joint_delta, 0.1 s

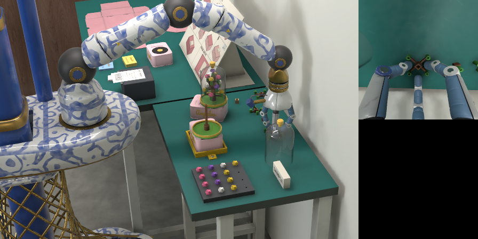R joints 2 60 -13 66 14 56 -80, 645 -89 16, 0 1 -100, 44 90 1, 31, tips 0 -24 147, 20 12 147, -20 12 147. Torso joints 523. Base. Camera 89 -1597 1053, 14 84 -53, 98 -19 -5

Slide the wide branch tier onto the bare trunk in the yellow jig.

R500502501501500497500499t500502500i499499500m501499500
